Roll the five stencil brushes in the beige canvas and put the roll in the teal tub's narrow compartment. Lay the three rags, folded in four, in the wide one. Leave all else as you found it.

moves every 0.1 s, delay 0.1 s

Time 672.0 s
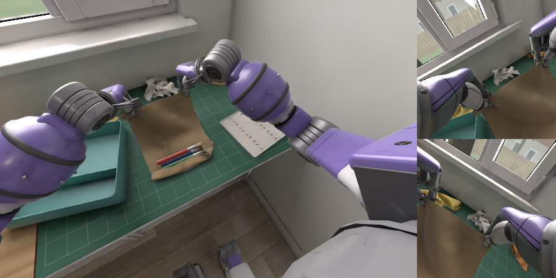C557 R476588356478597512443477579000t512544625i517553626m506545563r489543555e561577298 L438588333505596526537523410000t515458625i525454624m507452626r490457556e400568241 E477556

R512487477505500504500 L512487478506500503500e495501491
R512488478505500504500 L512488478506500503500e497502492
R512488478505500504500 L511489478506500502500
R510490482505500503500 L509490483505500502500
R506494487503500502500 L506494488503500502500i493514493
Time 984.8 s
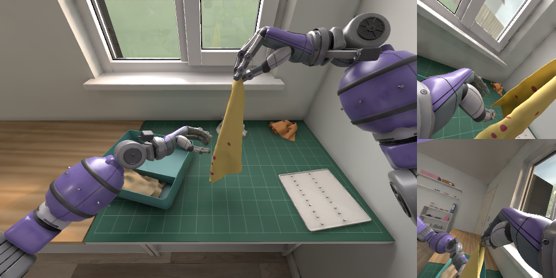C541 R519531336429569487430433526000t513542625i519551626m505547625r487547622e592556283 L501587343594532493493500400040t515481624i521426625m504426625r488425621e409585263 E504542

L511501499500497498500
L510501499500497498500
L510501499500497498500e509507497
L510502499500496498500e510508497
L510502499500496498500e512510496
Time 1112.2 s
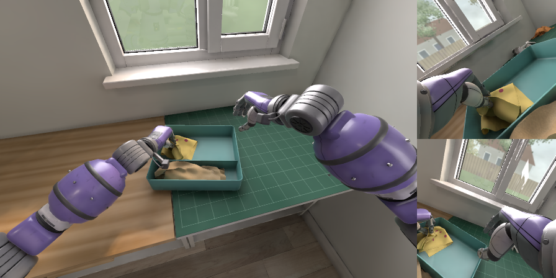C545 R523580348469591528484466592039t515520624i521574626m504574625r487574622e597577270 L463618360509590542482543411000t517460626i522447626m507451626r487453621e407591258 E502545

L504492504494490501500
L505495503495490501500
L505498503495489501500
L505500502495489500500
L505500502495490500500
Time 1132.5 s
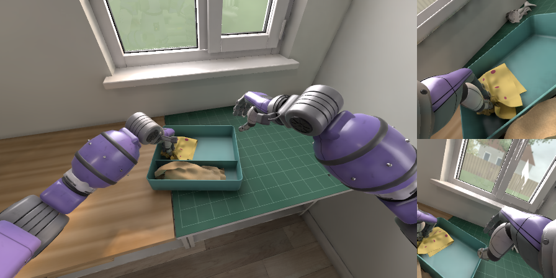C544 R523578344469591528485466593039t515520624i521574626m504574625r487574622e595574265 L460624353499600495489495401000t515463626i522449626m502452625r487453622e414584270 E502545

hold
Lm502511494
hold
hold
Lm503509495
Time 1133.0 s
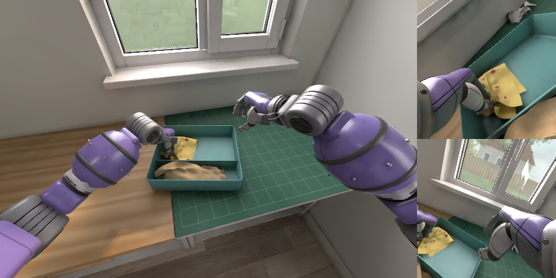C544 R523578344469591528485466593039t515520624i521574626m504574625r487574622e595574265 L460624353499600495489495401000t515463626i522450626m502453625r487453622e414584270 E502545

L500501500
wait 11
L501494501501500500500e497496502
L502486502503500500500
L503477504504500499500
L505471505505500499500
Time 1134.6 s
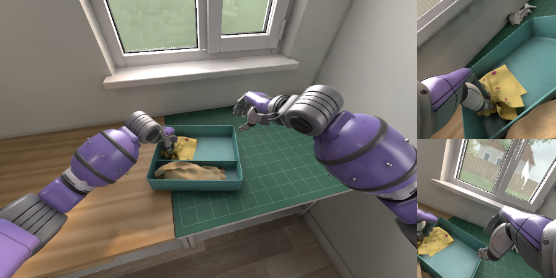C544 R523578344469591528485466593039t515520624i521574626m504574625r487574622e595574265 L461622353499600497489497401000t515463626i522450626m502453625r487453622e413583271 E502545

L505468505506500499500
R501500500 L505467504506500499500
R502499499 L505468503505500499500
R503498498 L506467501505500498500
R504498497 L506467499504500498500
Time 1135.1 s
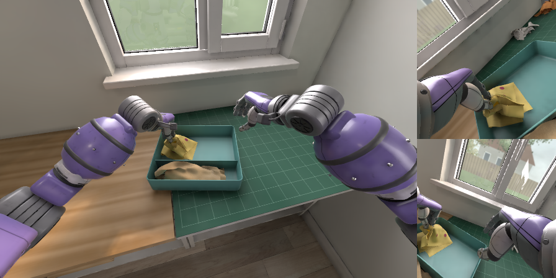C544 R523578344469591529485466593039t515520624i521574626m504574625r487574622e596574265 L463606356501600506489506401000t515463626i522450626m502453625r487453622e412580273 E502545

R505498496 L505468498504500498500
R506498496 L506467498504500497500
R507498496 L506469497503500497500
R507497496 L506467497503500497500e498490508
R506497496 L506467497504500497500
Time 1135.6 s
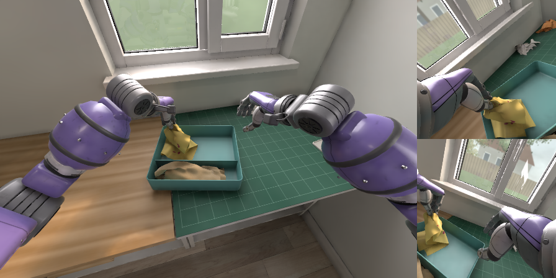C544 R526577342469591529485466593039t515520624i521574626m504574625r487574622e598573262 L467589355506599514490514402000t515463626i522450626m502453625r487453622e412577276 E502545

R506498496 L506469496504500497500
R506497497 L507469495504500497500
R507497496501499500500 L508468494504500497500
R507497496502498500500e510493492 L509469492504501497500
R507498496502497500500 L509470491505501497500
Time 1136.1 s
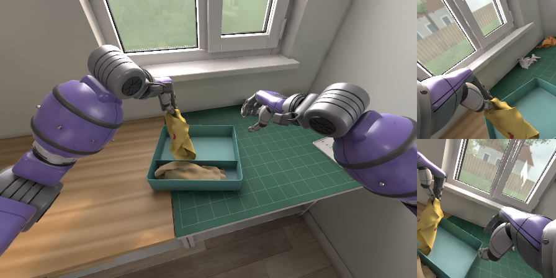C545 R530577345469591529483465592039t515520624i521574626m504574625r487574622e603574265 L471574357511597521492522403000t515463626i522450626m502453625r487453622e414574284 E502545

R507498496502497501500 L510471490505501497500
R506498495503498501500 L510471490505501497500
R507497495503498501500 L511471490505501497500
R507497496503497500500 L511470490505501497500
R507497496502497500500 L510471490505501497500
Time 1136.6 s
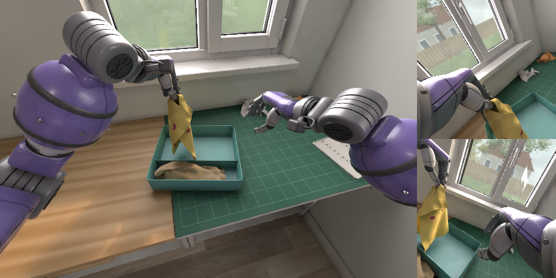C545 R533576342466589531480461590039t515520624i521574626m504574625r487574622e608571260 L476558352516594529491531405000t515462626i522449626m502453625r487453622e416571287 E502545

R505498497502498501500 L508476491504501497500
R504499498502498501500 L506484494503500498500
L503491497
R501500499
hold
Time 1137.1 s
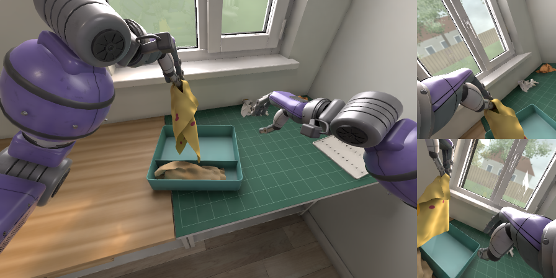C545 R536575341464587533476457587039t515520624i521574626m504574625r487574622e611569256 L480548348520591535492538408000t515462626i522449626m502453625r487453622e419567291 E502545

hold
hold
hold
hold
hold
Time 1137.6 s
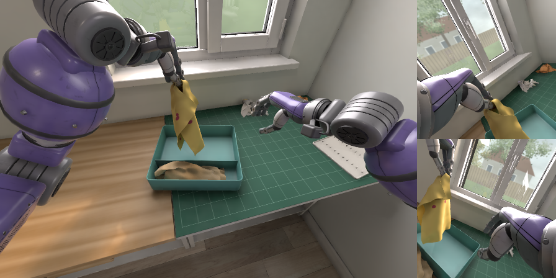C545 R536575341464587533476457587039t515520624i521574626m504574625r487574622e611569256 L480547348520591535492537408000t515462626i522449626m502453625r487453622e419567291 E502545

hold
hold
hold
hold
hold
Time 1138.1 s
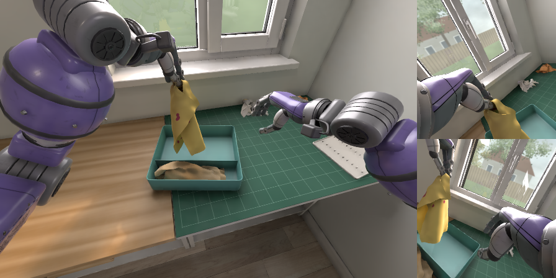C545 R536575341464587533476457587039t515520624i521574626m504574625r487574622e611569256 L480548348520591535492537408000t515462626i522449626m502453625r487453622e419567291 E502545

hold
hold
hold
hold
hold
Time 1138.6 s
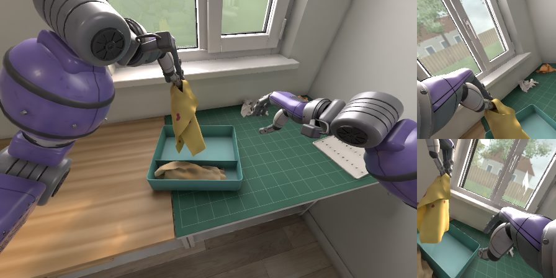C545 R536575341464587533476457587039t515520624i521574626m504574625r487574622e611569256 L480548348520591535492537408000t515462626i522449626m502453625r487453622e419567291 E502545

hold
hold
hold
hold
hold
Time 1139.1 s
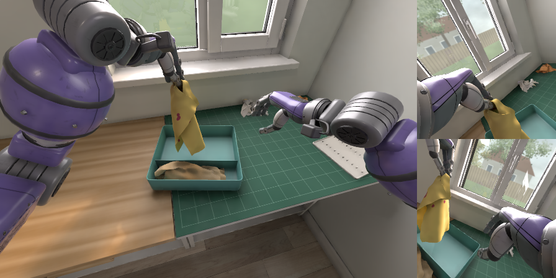C545 R536575341464587533476457587039t515520624i521574626m504574625r487574622e611569256 L480548348520591535492537408000t515462626i522449626m502453625r487453622e419567291 E502545

hold
hold
hold
hold
hold
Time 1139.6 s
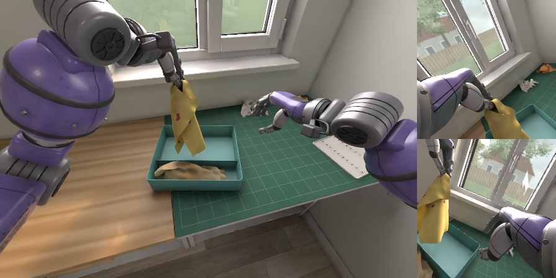C545 R536575341464587533476457587039t515520624i521574626m504574625r487574622e611569256 L480548348520591535492537408000t515462626i522449626m502453625r487453622e419567291 E502545

hold
hold
hold
hold
hold
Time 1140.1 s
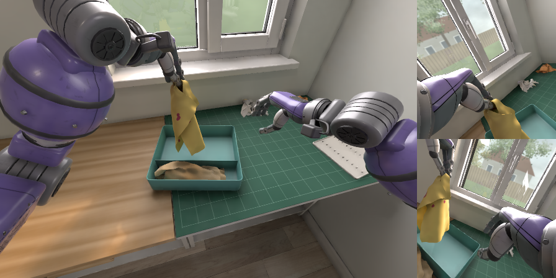C545 R536575341464587533476457587039t515520624i521574626m504574625r487574622e611569256 L480548348520591535492537408000t515462626i522449626m502453625r487453622e419567291 E502545

hold
hold
hold
hold
hold
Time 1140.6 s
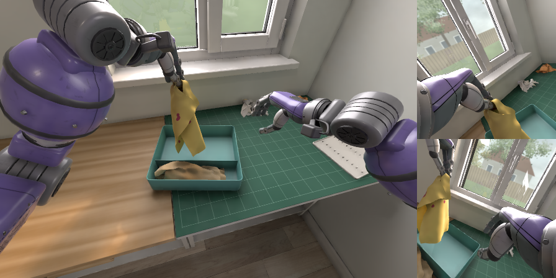C545 R536575341464587533476457587039t515520624i521574626m504574625r487574622e611569256 L480548348520591535492537408000t515462626i522449626m502453625r487453622e419567291 E502545

hold
hold
hold
hold
hold
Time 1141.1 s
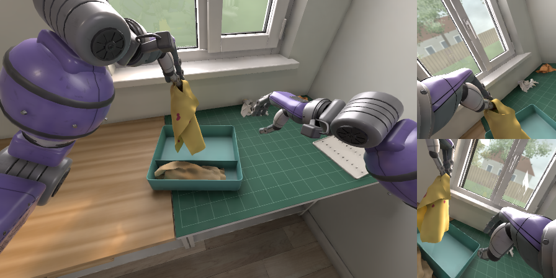C545 R536575341464587533476457587039t515520624i521574626m504574625r487574622e611569256 L480548348520591535492537408000t515462626i522449626m502453625r487453622e419567291 E502545

hold
hold
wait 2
B499499500
B498496502
B497492503
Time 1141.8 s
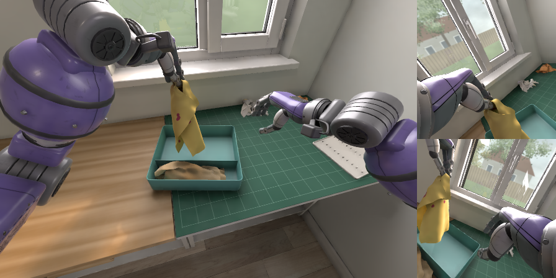C545 R536575341464587533476458587039t515520624i521574626m504574625r487574622e611569256 L480548348520591535492537408000t515462626i522449626m502453625r487453622e419567291 E502545

B496487505
B495483506
B494479508
B492476510
B491473511
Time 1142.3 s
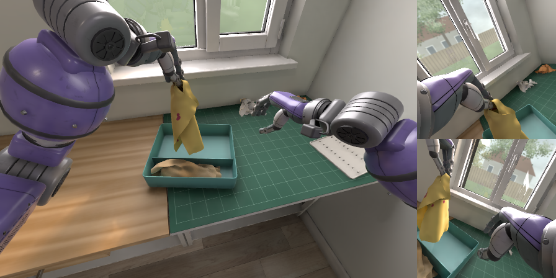C545 R533570338464587533476458587039t515520624i521574626m504574625r487574622e609564253 L478542345520591535492537408000t515462626i522449626m502453625r487453622e417562288 E502545

B490470512
B490466513
B489464514
B488462515
B488461515
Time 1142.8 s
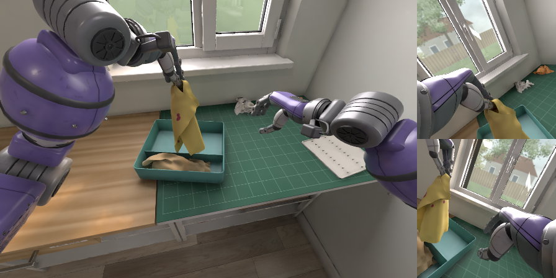C545 R538570338464587533477458587039t515520624i521574626m504574625r487574622e614564253 L483542346520591535492537408000t515462626i522449626m502453625r487453622e421562288 E502545

B488461515
B488461515
B487460516
B487460516
B488461515
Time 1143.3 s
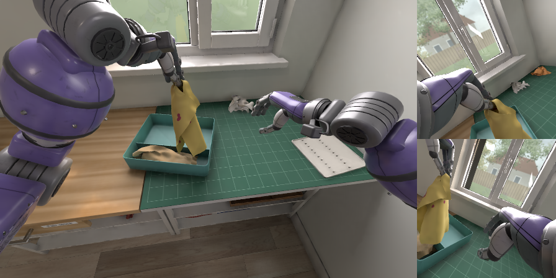C545 R539570339464587533477458588039t515520624i521574626m504574625r487574622e614564254 L483542347520591535492537408000t515462626i522449626m502453625r487453622e422562290 E502545

B489463514
B489465514
B489467513
B490469512
B491473511
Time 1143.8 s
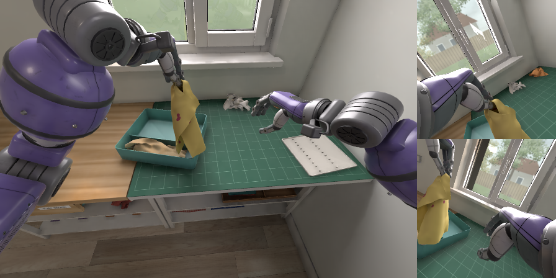C545 R537571339464587533477458588039t515520624i521574626m504574625r487574622e613565254 L482543347520591535492537408000t515462626i522449626m502453625r487453622e421562289 E502545

B493476510
R499500501 B494480508
B495483506
B496487505
B497492503
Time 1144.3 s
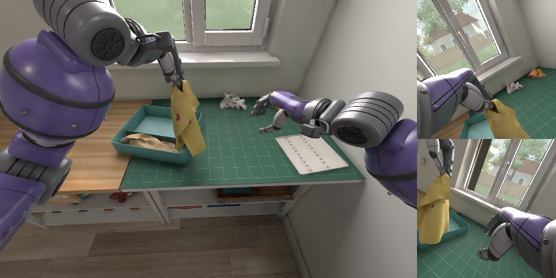C545 R537571333465587533477458588039t515520624i521574626m504574625r487574622e611565247 L481543341520591535491537408000t515462626i522449626m502453625r487453622e419563284 E502545

B498496502
hold
hold
hold
hold
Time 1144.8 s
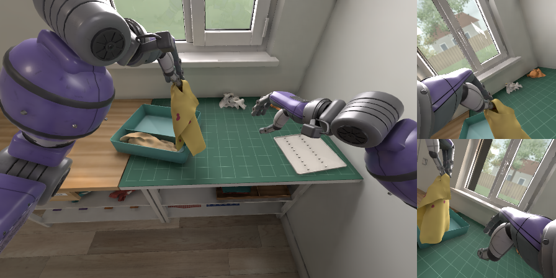C544 R538572340465587533478457588039t515520624i521574626m504574625r487574622e613566254 L483544348521591535491537408000t515462626i522449626m502453625r487453622e421564292 E502545

hold
hold
hold
hold
hold
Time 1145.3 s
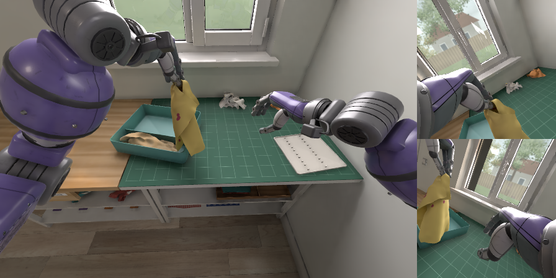C544 R538572340465587533478457588039t515520624i521574626m504574625r487574622e613566254 L483544348521591535491537408000t515462626i522449626m502453625r487453622e421564292 E502545

hold
hold
R500499500499500502500t500502500i500498500m500499500r500498500 L501500500500502500500
R499498500498500505500t501507499i500496499m500498499 L502499500500505500500
R498497499497500509500t500502500i500498500m500499500 L504499501500508500500
R497497499496501512500t500499500m500499500 L505499501500511500500
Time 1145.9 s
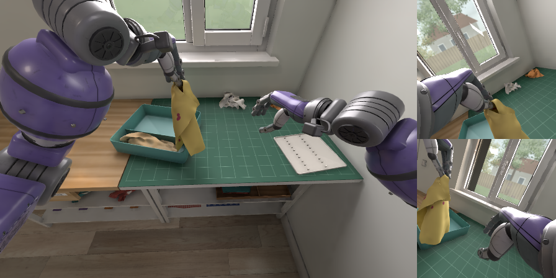C544 R538572340462587532479458588036t515522624i521572625m504573625r487573622e613566254 L484544348522591534488537408000t515462626i522449626m502453625r487453622e421564291 E502545

R498497499495501513500 L505499501500512500500
R498497499495501513500i500501500 L505499501500512500500
R497496499495500513500 L506500501500512500500
R497496499495500513500 L506500502500512499500
R497497499495500513500 L506499501500512499500
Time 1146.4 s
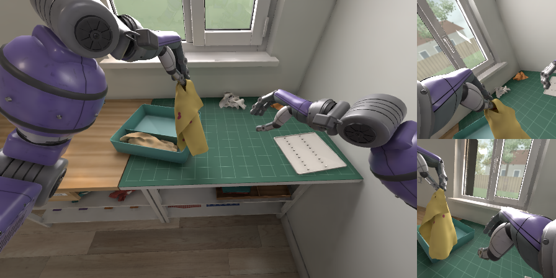C544 R536570339444578526489462592036t515521624i521572625m504573625r487572622e613568251 L487544348528592529469537413000t515462626i522449626m502453625r487453622e420564291 E502545

R497497499495501513500 L505499501500512500500
R497497499495501512500 L506498501500512500500
R497497499495501513500 L506499502500512500500
R497497499495500513500 L506499502500512500500
R497497499496500513500 L506499501500512500500
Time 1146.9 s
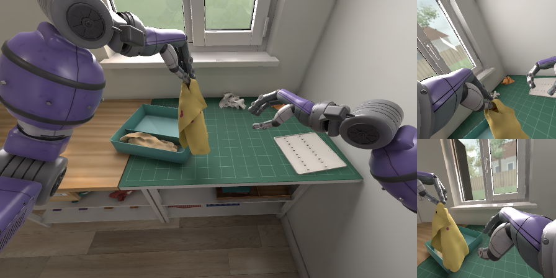C544 R534567338427565520498469595037t515521624i521573625m504573625r487572622e613570249 L490543349534591522451537421000t515462626i522449626m502453625r487453622e420564291 E502545

R497497499495501512500 L506499501500512500500
R497497499495501512500 L506499501500512500500
R497497499495500513500 L506499501500512499500
R496498498495500513500 L506499501500512499500
R496498498496501513500 L506499502500512500500
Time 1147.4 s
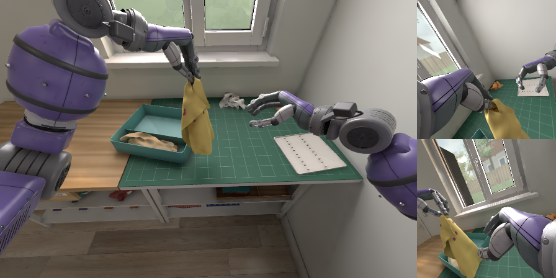C544 R532565337414548516505478597037t515521624i521573625m504573625r487572622e612573247 L493543349538591514435537434000t515462626i522449626m502453625r487453622e422563293 E502545

R497497499496501513500 L506499502500512500500
R497497499495501513500 L506499501500512500500
R496497499495500513500 L506499501500512500500
R496498498495500512500 L506499501500512500500
R496498499495501512500 L507499501500512500500
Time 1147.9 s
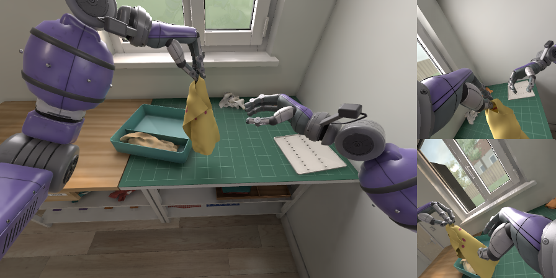C544 R529563337405528513510488599037t515521624i521573625m504573625r487572622e609577245 L497542350541591505422537450000t516462626i522449626m502454625r487453622e426560295 E502545

R496497498495501513500 L506500501500511500500
R496498498496500513500 L506500501500511500500
R497498499496500510500 L505499501500509500500
R498499500497500507500 L504499501500507500500
hold
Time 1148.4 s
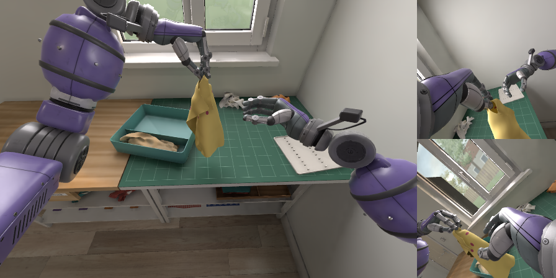C544 R527561336401508513513499599037t515521624i521573625m504573625r487572622e606582243 L500542350541591497414538466000t516462626i523449626m503454625r487453622e431557299 E502545

hold
hold
hold
hold
hold
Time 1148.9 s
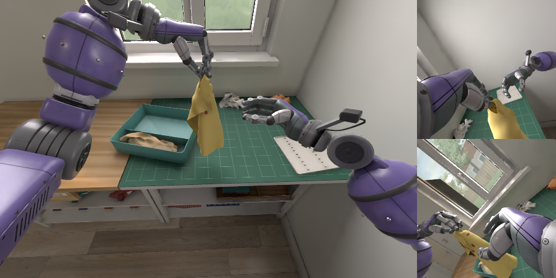C544 R527561336401505513513500599037t515521624i521573625m504573625r487572622e606583243 L500542350541591496413538469000t516462625i523449626m503454625r487453622e432556299 E502545

hold
hold
hold
hold
hold
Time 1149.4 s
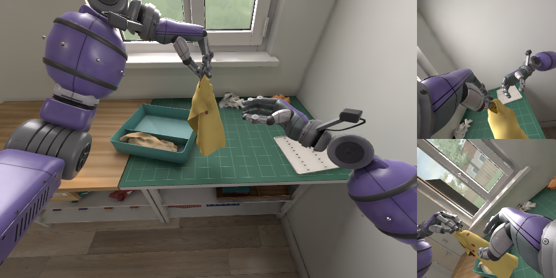C544 R527561336401505513513500599037t515521624i521573625m504573625r487572622e606583243 L500542350541591496413538469000t516462625i523449626m503454625r487453622e432556299 E502545

hold
hold
hold
hold
hold
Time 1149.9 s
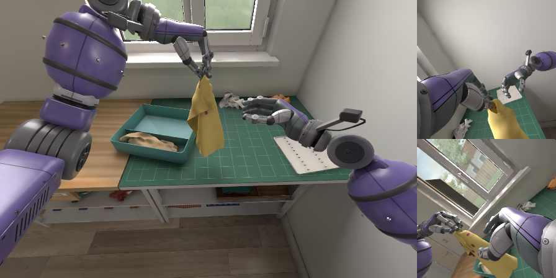C544 R527560336401505513513500599037t515521624i521573625m504573625r487572622e606583243 L500542350541591496413538469000t516462625i523449626m503454625r487453622e432556299 E502545

hold
hold
hold
hold
hold
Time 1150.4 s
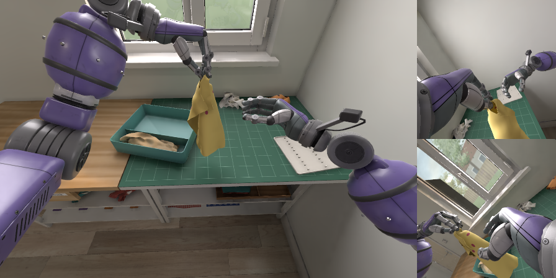C544 R527561336401505513513500599037t515521624i521573625m504573625r487572622e606583243 L500542350541591496413538469000t516462625i523449626m503454625r487453622e432556299 E502545

hold
hold
R495500500500501501500t500503500i500496500m500496500r500495500
R489500500500502501500t500504500i500495500m500495500r500494500
R482500500500504502500i500495500
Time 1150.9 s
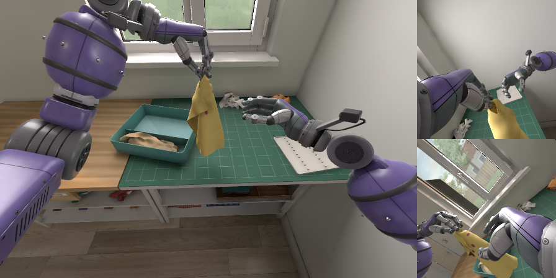C544 R527560336401505513513500599035t515522624i521572625m504572625r487571622e605583243 L500542350541591496413538469000t516462625i523449626m503454625r487453622e432556299 E502545

R479500500500505502500t500503500i500497500m500497500
R476500500500505502500t500500501i500499500m500499500
R477500501500505502500t500506499i500496499m500498500 L500500500
R477500501501505502500t500499500i500499500m500501500
R478500501501504502500t500506499i500497500m500498500
